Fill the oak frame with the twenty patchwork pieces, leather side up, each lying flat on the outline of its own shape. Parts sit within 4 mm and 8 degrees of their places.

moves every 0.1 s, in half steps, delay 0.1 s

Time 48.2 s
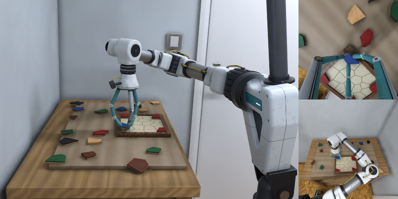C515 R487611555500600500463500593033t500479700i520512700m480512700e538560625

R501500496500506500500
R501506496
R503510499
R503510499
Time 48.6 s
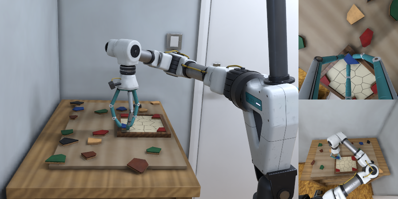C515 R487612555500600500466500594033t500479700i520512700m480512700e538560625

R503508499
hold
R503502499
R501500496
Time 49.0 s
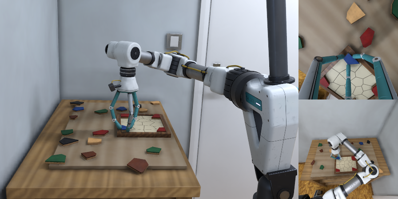C515 R487614555500600500466500594033t500479700i520512700m480512700e538560625

hold
R499498496
hold
hold
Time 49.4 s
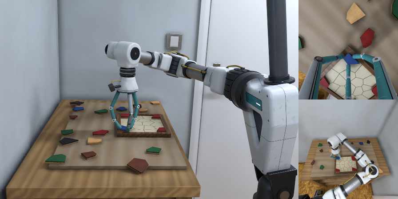C515 R487614555500600500466500594032t500479700i520512700m480512700e538561625

hold
Rt500503499i496498498m505497498
Rt500501500i499499500m502499500
Rt500499500i501500500m499500500
Rt500499500i501501500m499501500
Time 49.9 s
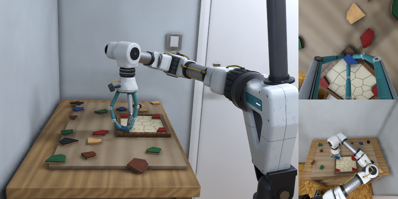C515 R487614555500600500466500594034t500479700i520512699m479513700e538561625

Rt500498500i502501500m499501500
Rt500497500i502502500m498501500
Ri503502500m498501500
Rm499500500
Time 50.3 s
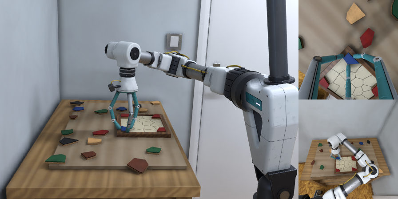C515 R487614555500600500466500594039t500475700i522514699m477514700e538561625

hold
Rm501500500
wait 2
R503478499t500494500i504502500m495502500
R501460503500502500500t500491500i507503500m493504500
R491450518500510500500t500492500
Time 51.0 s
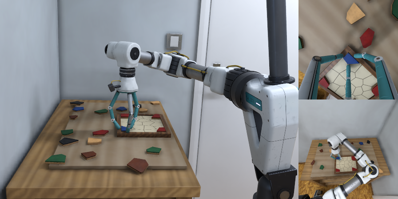C515 R487613555500600500466500594043t500473700i524515699m476514700e538560625

R479456541500518500500
R463472574500530500500
R452486602502538501500e533498520
R444496616502544501500e535498521
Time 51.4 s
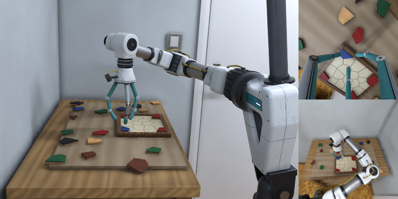C515 R483606562500600499475501597057t500465700i530518699m470518700e539559626

R441496619502546501500m500499500
R441496619500546500500
R441498621502546501500
R443498620502546501500
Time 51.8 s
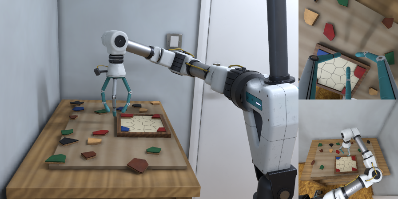C515 R472605583501600499503501600057t500465700i530518699m470517700e544559629

R441498619502546501500
R441496619502546501500
R443500615503544503500
R453516598503538503500
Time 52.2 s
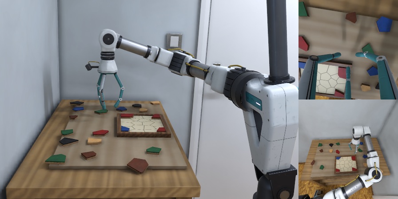C515 R461606605501600499531501595057t500465700i530518699m470517700e543559628

R465532575503528503500
R481540542502516501500
R492534516
R500520500
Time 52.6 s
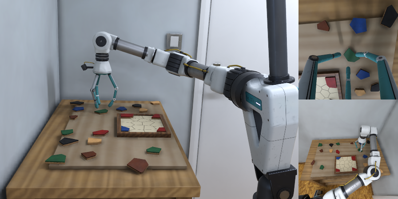C515 R454611620501600499549500587057t500465700i530518699m470517700e541559627

hold
hold
hold
R504500499
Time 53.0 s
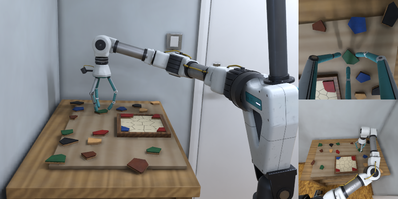C515 R454614621500600500550500587057t500465700i530518699m470517700e541560627

R506504500
R506512500
R505516498
R503516497e502500501
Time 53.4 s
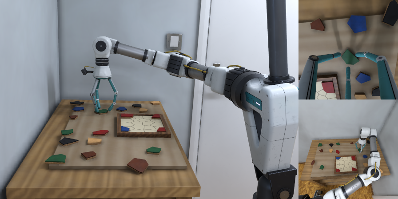C515 R454615621500600500550500587057t500465700i530518699m470517700e542561627

R503510497
R503504499
hold
hold
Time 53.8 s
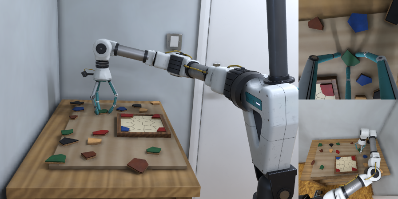C515 R454618621500600500550500587057t500465700i530518699m470517700e542560628

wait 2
Rt500505500i496497500m505497500
hold
Rt500506500i496497500m505497500
Rt500506500i496498500m505497500
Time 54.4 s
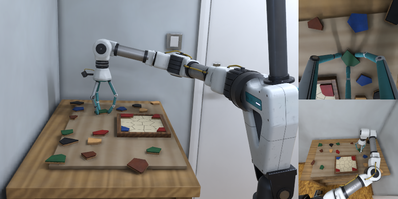C515 R454618621500600500550500587049t500469700i527516699m474515700e542561628

Rt500501500i496498500m501499500
Rt500503499i496498499m505497498
Rt500505498i495497498m507496497
Rm507496498
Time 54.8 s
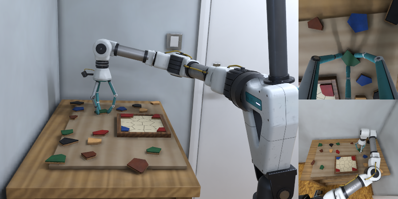C515 R454618621500600500550500587045t500471700i526515700m475514700e542561628

R503484497
R503464497
R508446490502492501500
R519438475502476501500
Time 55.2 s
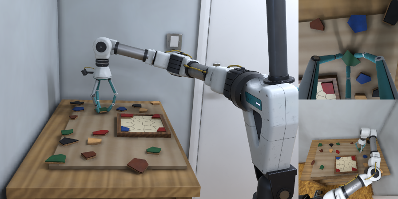C515 R454614621500600500549500587045t500472699i526515699m476514700e542560628

R534444452500452500500
R549460432500428500500
R560478419500412500500
R565490412500404500500
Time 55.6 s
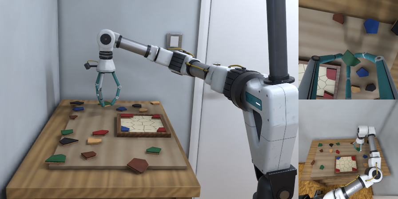C515 R460606613500600500519500598045t500472699i526515699m476514700e544558629

R565494411498402499500
R565496411499402497500
R563498412499402497500
R563496410499404497500
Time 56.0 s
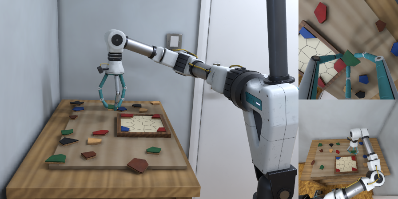C515 R471606597499600501459499591045t500472699i526515699m476514700e549559631

R565498411498404499500e508496503
R565498411498404499500
R565498412498402499500
R565496412499402497500
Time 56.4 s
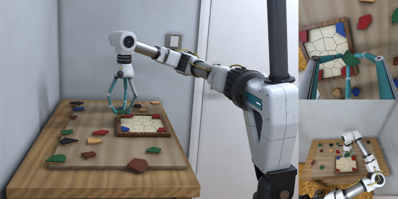C515 R483606581499600500415499552045t500472699i526515699m476514700e551559632

R563496412501402498500
R563496410500404500500
R558504419498412499500
R548514434499428497500
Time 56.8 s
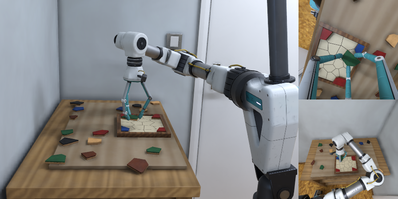C515 R494605565499600501400499494045t500472699i526515699m476514700e548559631

R532524456499452497500
R519528477e505506504
R510524491500492500500e509504505
Re511498506
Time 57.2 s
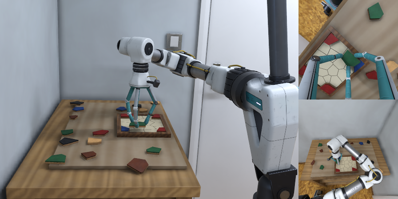C515 R499610558500600500406500467045t500472699i526515699m476514700e545560629

Rt500504500i494498499
hold
R503498499498500499500
hold
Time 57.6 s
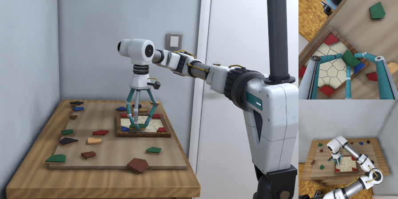C515 R499611558500600500406500466045t500472700i525515699m476514700e546559630

hold
hold
R501502498
R503506499
R503510499502500501500
